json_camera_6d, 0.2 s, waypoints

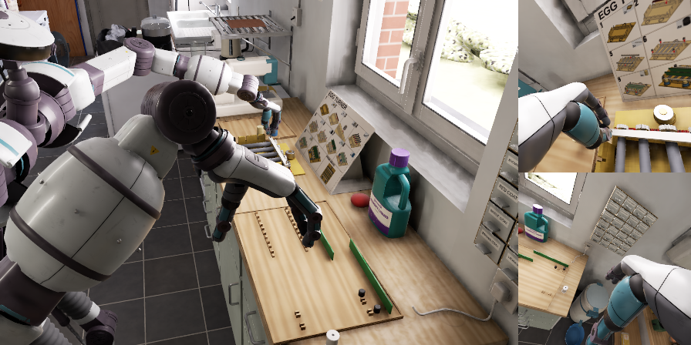R 7 97 692, -1 85 52, 100 -1 4, 119, tips 21 -14 152, 30 130 154, 6 130 155. L 50 -191 1906, -1 85 53, -71 37 -60, 6, tips 22 -46 153, 30 -71 154, 6 -73 154. Base. Camera 922, 1 -85 -52
{"right": {"position": [0.007, 0.097, 0.692], "rotation": [-0.044, -0.523, 0.851, 0.999, -0.015, 0.043], "gripper": 0.119, "thumb": [0.021, -0.014, 0.152], "index": [0.030, 0.130, 0.154], "middle": [0.006, 0.130, 0.155]}, "left": {"position": [0.050, -0.191, 1.906], "rotation": [0.702, 0.378, -0.604, -0.712, 0.366, -0.599], "gripper": 0.006, "thumb": [0.022, -0.046, 0.153], "index": [0.030, -0.071, 0.154], "middle": [0.006, -0.073, 0.154]}, "base": [0.000, 0.000, 0.000]}

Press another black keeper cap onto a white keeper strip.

{"right": {"position": [0.007, 0.097, 0.692], "rotation": [-0.044, -0.523, 0.851, 0.999, -0.015, 0.043], "gripper": 0.119, "thumb": [0.021, -0.013, 0.152], "index": [0.030, 0.130, 0.154], "middle": [0.006, 0.130, 0.155]}, "left": {"position": [0.053, -0.186, 1.906], "rotation": [0.701, 0.390, -0.597, -0.713, 0.364, -0.600], "gripper": 0.000, "thumb": [0.023, -0.065, 0.146], "index": [0.029, -0.060, 0.150], "middle": [0.007, -0.064, 0.150]}, "base": [0.000, 0.000, 0.000]}
